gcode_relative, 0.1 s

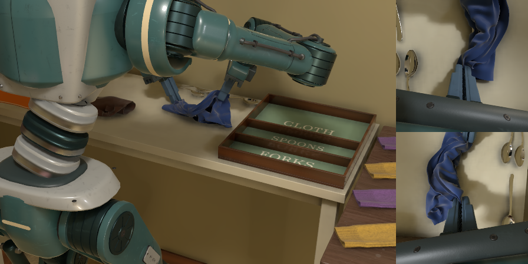R 496 -167 66, 3 43 -90, 97 22 14, 3. L 512 -22 18, -5 -47 -88, -92 37 -14, 2. Base. Camera -886 -650 719, 82 33 -46, 38 -93 1

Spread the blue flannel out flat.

T1 G91 G1 X0.2 Y0.4 Z0.4 A0.0 B0.0 C0.0 S4.5
T2 G91 G1 X0.0 Y0.0 Z0.0 A0.0 B0.0 C0.0 S3.0
